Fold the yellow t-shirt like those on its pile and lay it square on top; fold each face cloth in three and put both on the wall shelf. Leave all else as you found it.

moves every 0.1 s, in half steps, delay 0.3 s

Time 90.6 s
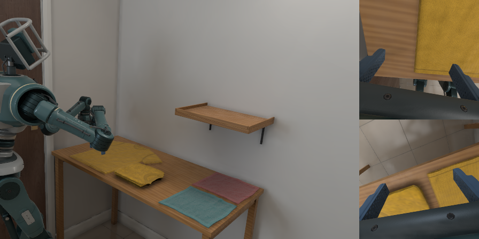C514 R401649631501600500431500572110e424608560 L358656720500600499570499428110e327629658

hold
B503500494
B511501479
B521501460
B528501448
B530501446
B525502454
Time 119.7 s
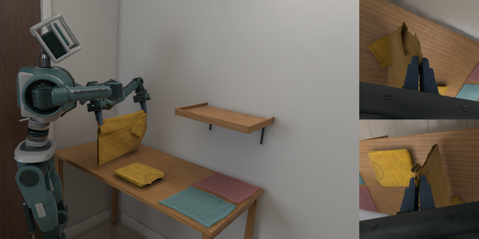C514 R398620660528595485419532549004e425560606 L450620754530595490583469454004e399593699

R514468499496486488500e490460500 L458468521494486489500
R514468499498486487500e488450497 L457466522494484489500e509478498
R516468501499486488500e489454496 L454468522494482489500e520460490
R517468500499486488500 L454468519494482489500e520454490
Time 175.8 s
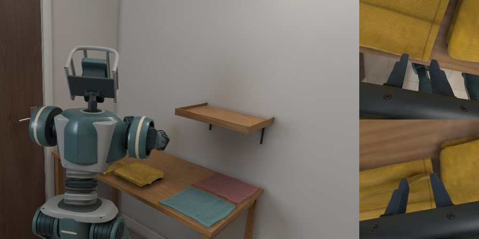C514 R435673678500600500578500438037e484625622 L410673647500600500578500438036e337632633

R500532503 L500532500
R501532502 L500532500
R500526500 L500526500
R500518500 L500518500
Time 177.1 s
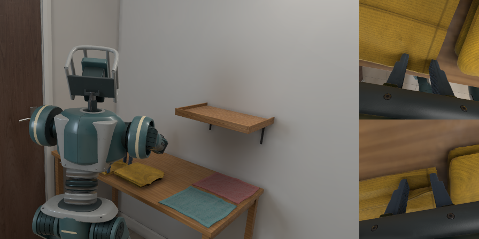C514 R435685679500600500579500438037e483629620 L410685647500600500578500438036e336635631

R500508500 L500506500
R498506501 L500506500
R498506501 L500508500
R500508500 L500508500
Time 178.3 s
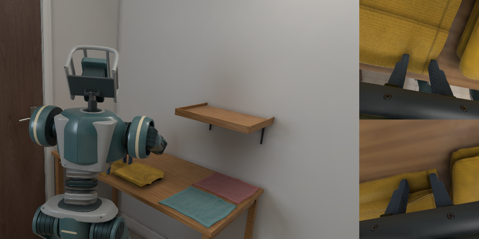C514 R435688679500600500579500438032e482630620 L410687647500600500578500438032e336636631

L494506505
R497506502500500500495 L494506505498500501495
R497506502
R498508504498500501496 L495506504501498502495
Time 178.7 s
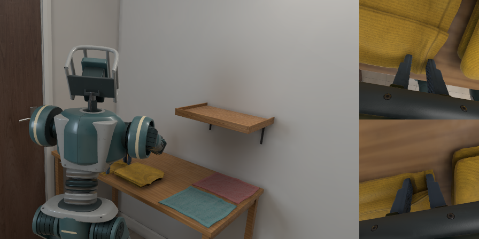C514 R434688680500600500579500438025e481630620 L410687647501600500578500438025e336636630

R497508502 L492506503501498502500
R495506504500502500492 L492506503500500500492
R492506506500502500492 L492508506498500501492
R494508505500500500500 L492508506
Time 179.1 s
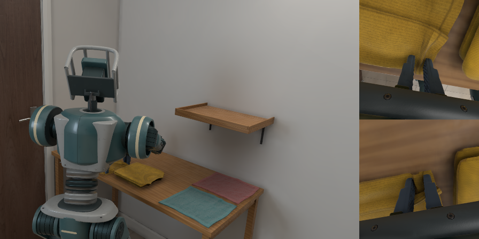C514 R434688680500600500579500438017e480630621 L409687648500600500579500438016e335636630

R497508502501500502495 L494506505
hold
hold
hold
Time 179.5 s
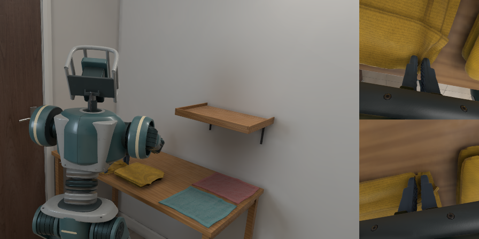C514 R433688681500600500579500438005e478629621 L408687649500600499579499438007e335635630

hold
R503502500499500498500 L495502504501500502500
R504494499 L495496504
R504486499 L497488502
R504476499 L500480503501500502495
R504470502 L503472500
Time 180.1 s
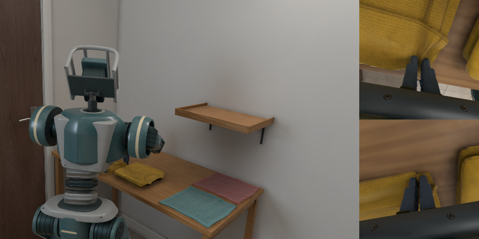C514 R433688681500600500579500438005e479629621 L408687649500600500579500438007e334635630

R504466502 L506466501
R506462501 L508460501
R510458500 L511458502
R516456501 L513458500
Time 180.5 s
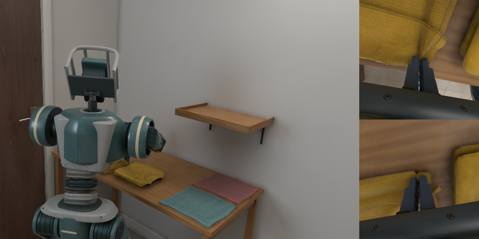C514 R434683681500600500578500438005e480628621 L408682649499600500579501438004e335634631

R520458500 L519460498
R525460497 L528460497e523472521
R531460495 L534462495e525462524
R537466493 L535466494e528468521
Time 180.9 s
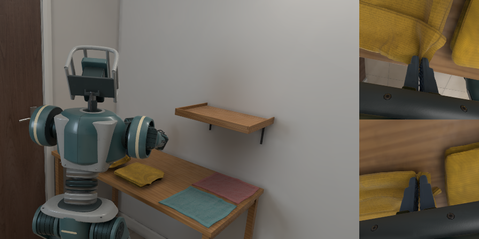C514 R436674681500600500578500438005e483624622 L410674649499600500579501438004e337631633

R539474489 L537474490e530472517
R538484487 L538484487e529472516
R536490485 L536490485e531480512
R537496483 L537496483e530494507
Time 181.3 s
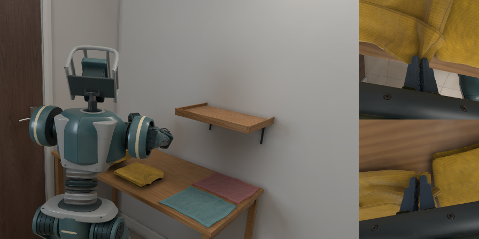C514 R443666680500600500578500438005e489622622 L417666648499600500579501438004e343624638

R540496480499500498500 L538496481
R542498479 L542498479
R543498478 L542498479
R545498477 L543498478
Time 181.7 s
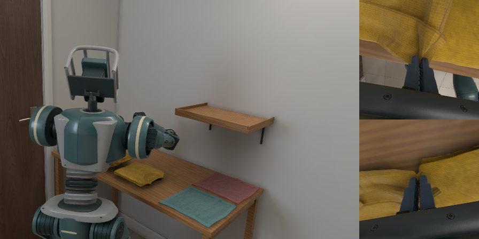C514 R450664677500600500578500438005e497622620 L425664645499600500579501438004e350621640

R544498475 L544498475
R541498475e548490477 L544500475
R540498473e548484477 L541500475
R540498473e543494473 L538500474
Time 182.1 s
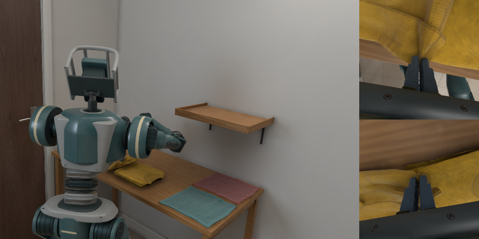C514 R459664672500600500578499438005e506623615 L434664640499600500578501438004e359621641

R537500473 L537500473
R536504471 L536504471
R535508469 L535508469502500499500
R532512469 L533512471
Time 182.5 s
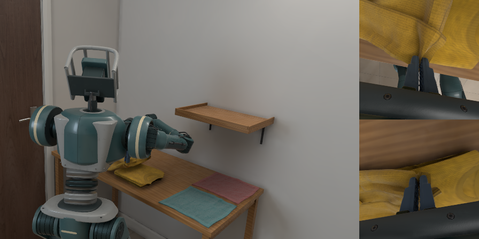C514 R468663666500600500578500438005e515622610 L442664634499600500579501438004e367621640

R532516469 L532516469
R532518469 L532518469
R531520467 L532520469
R529520469 L530522470
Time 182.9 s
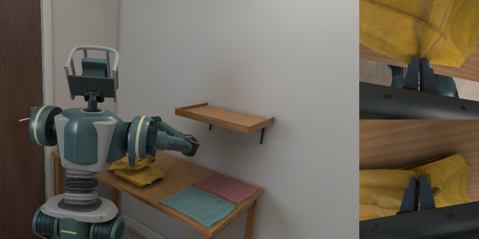C514 R475665660500600499578500438005e522623604 L449665628499600501579501438004e375622638

R529522471 L529524471
R525522477 L525522477
R522520479 L522520479
R517518482 L517518482
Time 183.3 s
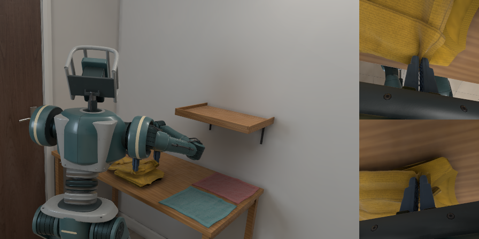C514 R481670653500600499578500438005e529624596 L456670621499600501579501438004e382625636

R513516488 L513516488
R511514492 L508514491
R508508494 L505510494
L505506496
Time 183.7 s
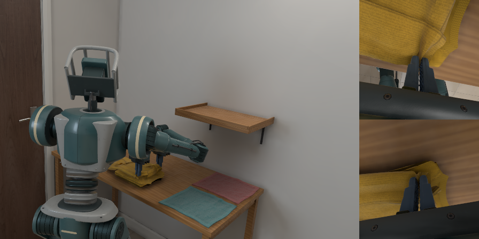C514 R485674649500600499578500438005e533625591 L460674617499600501579501438004e386627633

hold
R500502500
hold
hold
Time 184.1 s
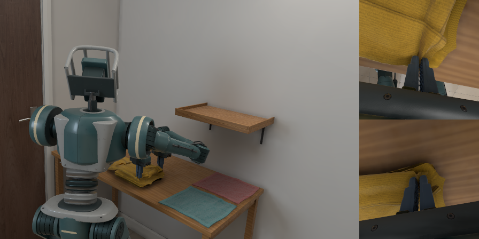C514 R487675648500600499578500438005e534625589 L461676616499600501579501438004e388628632

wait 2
R500498500502498499500 L499496498499500498500
R497496500 L499494496
R496492498502498499500 L498492494497498500500
R495490496500498500500 L497490492
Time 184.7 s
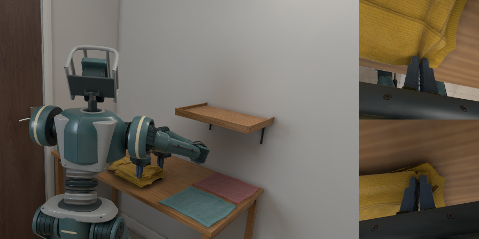C514 R487675648500600499578500438005e534625589 L461676616500600501579501438004e388628632

R496490495500496500500 L498488491500496500500
R495488494500496500500 L497486490
R494486492500496500500 L500484487500496500500
R492486493500494500500 L501484484500494500500e504492502
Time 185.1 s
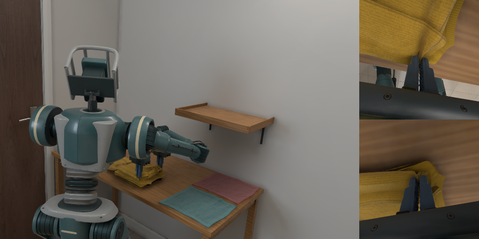C514 R486674647501600500579500439005e534625589 L460674615500600499579500439004e387628632

R494488492500494500500 L504486485500494500500e508484504
R494488492500494500500 L504490485500496500500e508482504
R496488491500494500500 L506490485500496500500e510482503
R499490488498494501500 L508492484500494500500e513484500
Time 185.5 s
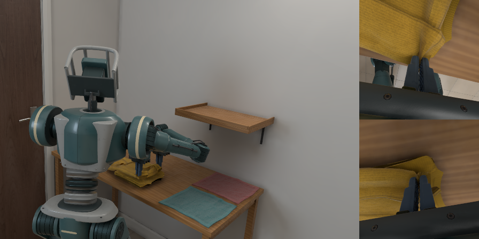C514 R484671646501600500582500442005e534624589 L460671612500600500582500442004e388627632

R502494486498496501500 L511494484500494500500e513490498
R505494486500496500500 L511496484
R503496488500496500500 L510496487499496498500
R504498489500496500500 L510498490
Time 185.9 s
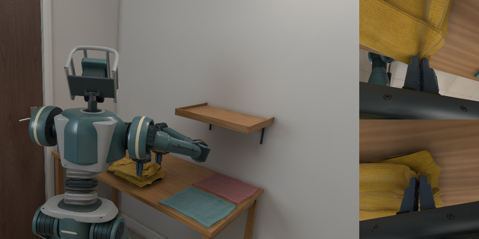C514 R484669644500600500584500446005e535623589 L462669609500600500584500445004e390623633

R504498492 L508498491500498500500
R504498495500498500500 L505500494500498500500
hold
L500500500
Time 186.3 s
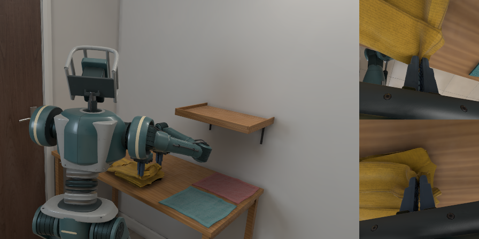C514 R485668641500600500585500448005e536623587 L464668606501600500585499447004e393623632

hold
hold
hold
hold
hold
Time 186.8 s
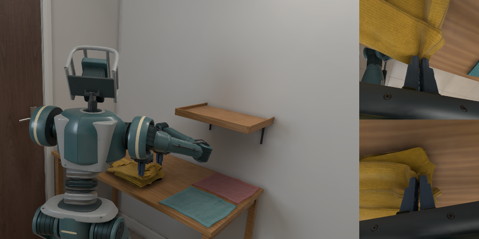C514 R485668641500600500586500448005e537622586 L464668606501600500585499448004e394623631

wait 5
L500500503
R500502503500502500500 L499500506500502500500
R499504506500504500500 L499502508500504500500
R500506507500506500500 L498504511501504502500
R502508509500506500500 L496506515501506502500
R503510510500508500500 L495508516500508500500
R504510512500508500500 L495510516500506500500
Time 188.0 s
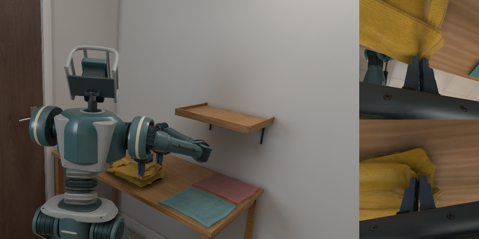C514 R485668642500600500584500446005e536623586 L464668607500600500584500446004e393623632

R504512512500508500500 L495510516500506500500
R503514510500506500500 L496512515500506500500
R503514510500504500500 L496514515500506500500
R503516510500504500500 L495518514
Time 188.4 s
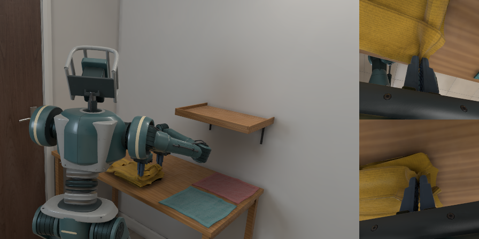C514 R486670644500600500582500442005e535623587 L463670610500600500582500443004e392623632

R504518509 L495520514500504500500
R503518508500502500500 L497520510500504500500
R503516508500504500500 L499518508
R502514506 L498514507500502500500
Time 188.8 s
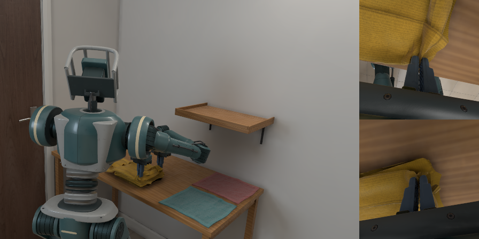C514 R486674646500600500579500439005e535625588 L462673613500600500580500440004e390624633

R502510503 L498510507
hold
L500502500
R501500502
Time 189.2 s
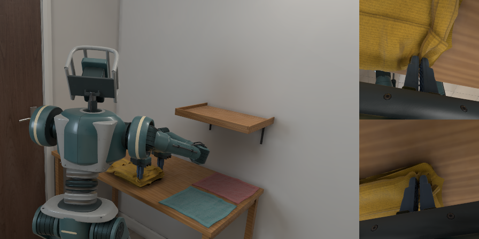C514 R487677647500600500578500438005e534626588 L462677615500600500579500438004e388625633

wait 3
R500502500 L500502500
hold
R500504500 L500504500
hold
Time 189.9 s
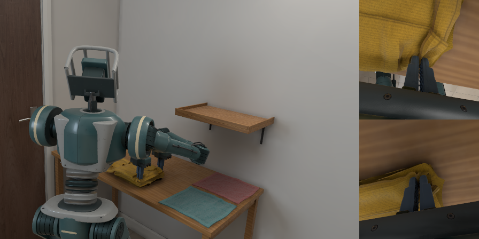C514 R487677647500600500578500438005e534626588 L462677615500600500579500438004e388625633

R500504500
L500502500
R500504500 L500504500
hold
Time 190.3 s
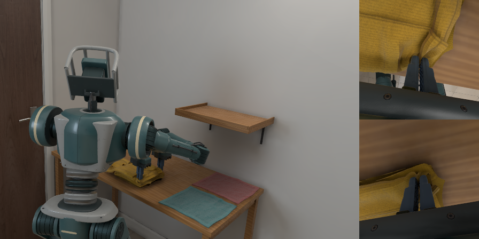C514 R487678647500600500578500438005e534626588 L462678615500600500578500438004e388625633

R500504500500500500510 L500502500500500500510
R502502499500500500508 L502502499500500500509
R505500496500500500508 L505502496498500501509
R506498495 L506500495
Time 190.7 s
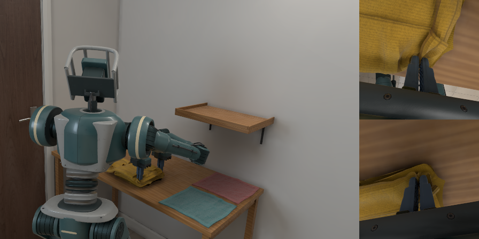C514 R487678647500600500578500438005e534626588 L462678615500600500578500438004e388626633

R505498496500500500504 L505498496500500500508
R503500498 L503498498
R503500498500500500504 L503496498500500500504
R503502498 L503498498
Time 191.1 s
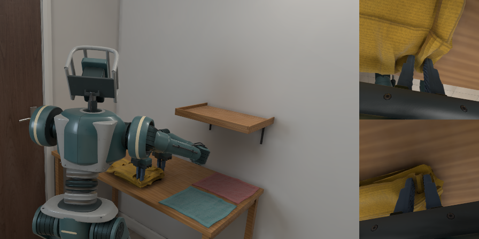C514 R488678646500600500578500438021e535626587 L463678615500600500579500438021e390626632

R503502498500500500504 L503500498500500500504
R503504498 L503502498
R503504498500500500504 L503504498500500500504
R503504498 L503504498
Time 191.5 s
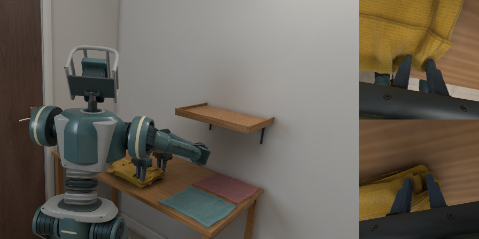C514 R489679646500600500578500438029e535626586 L464678614500600500579500438029e390626632

R503502498500500500504 L503502498500500500504
R503502498 L503502498
R503502498 L503502498
hold
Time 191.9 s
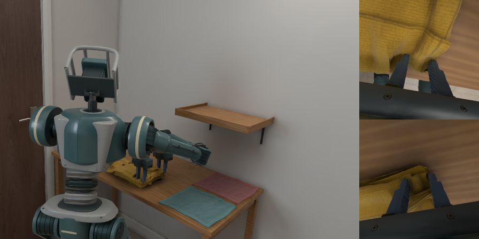C514 R489679645500600500578500438037e535626586 L464678614500600500579500438037e391626632

hold
hold
R500492500 L500494500
R500484500 L500484500
R500474500 L500474500
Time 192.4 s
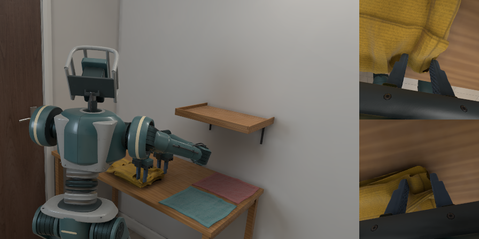C514 R490680645500600500578500438037e536626585 L465678613500600500579500438037e391626631

R500470500 L500470500
R498464501 L498466501502502499500
R497462502 L495462504
R486462511 L484462512
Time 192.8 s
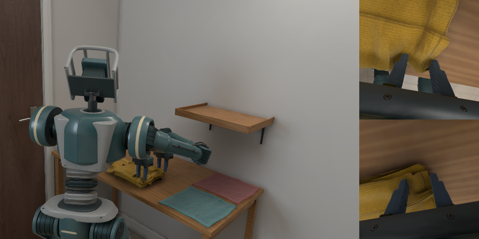C514 R490676645500600500578500438037e536625585 L465675613500600500579500438037e392625632

R474464519 L474466522
R460468530 L461472534
R449472538 L451476541
R445482541 L448484544
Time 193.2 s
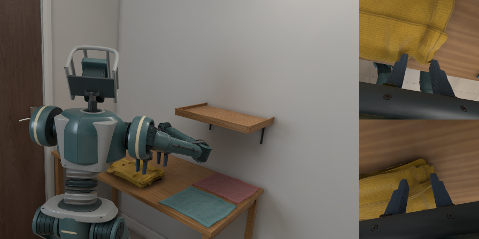C514 R488668647500600500578500438037e536623587 L463667615500600500578500437037e390622633

R447490539 L449490543
R450496537 L453496540
R450500537501500502500 L451500539
R450500537 L451502539
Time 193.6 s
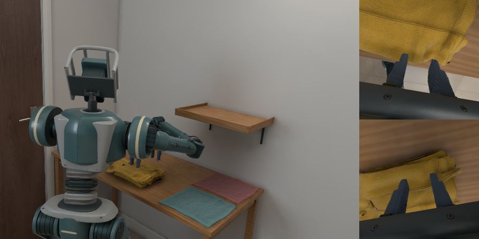C514 R476663655500600500578500438037e526623600 L451663625501600500578500437037e378620639

R450500537 L453502537
R452502536 L454500539e453490507
R452502536 L454502539
R450504537 L453504540
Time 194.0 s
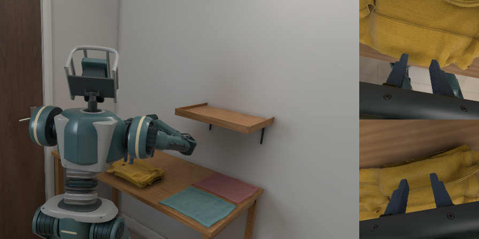C514 R467662662500600500578500438037e519623607 L443663632501600500578500437037e369620640

R450504537 L453504537
R450504540 L451504539
R450506540 L451506539
R449510538 L451508539
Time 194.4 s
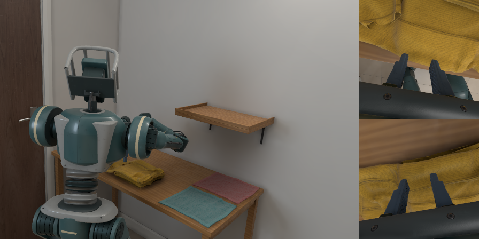C514 R457663670500600500578500438037e509622614 L433663640500600500578500437037e359618642

R449510538 L451510539
R453510535 L456510535
R460510530 L462510533
R467508527 L469508528
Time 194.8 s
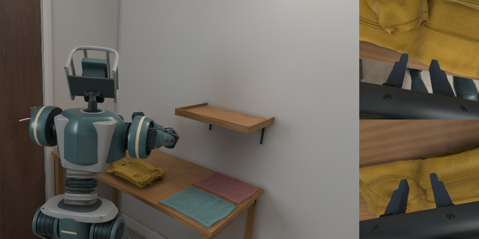C514 R446665678500600500578500438037e496620620 L423664649500600500578500437037e349618641

R472508523 L472508523
R479506515 L479506515
R484504512 L486506511
R492502506 L494502505
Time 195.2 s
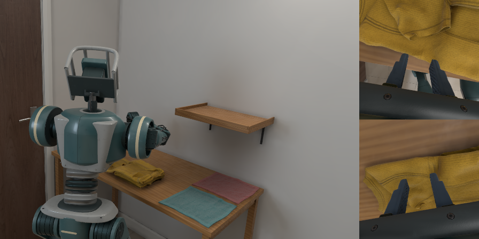C514 R438667685500600500578500438037e483618624 L415667656500600500578500437037e341618639

hold
L500500500
hold
B500501500
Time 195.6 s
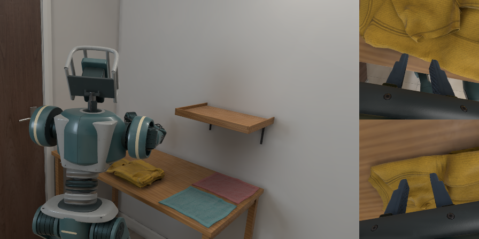C514 R436667686500600501578500438037e480617625 L413667657500600500578500437037e339619639

B503505500
B507512500
R498500501498500501500 B512520500
B516527500
L498500501 B518531500
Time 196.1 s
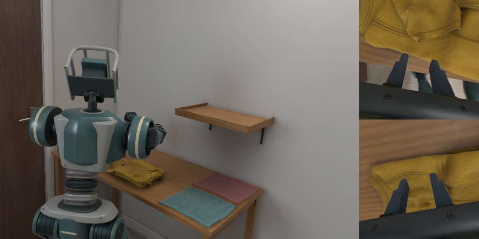C514 R435667687500600501578500438037e479617625 L412667658500600501578500437037e339619639

B518531500
B516527500
B513521499
B508514499
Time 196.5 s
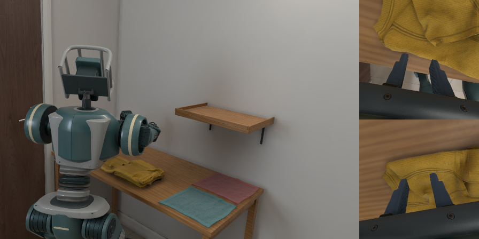C514 R426667694500600500578500438037e470617633 L403667665500600501578500437037e329619647

hold
hold
R502500499
hold
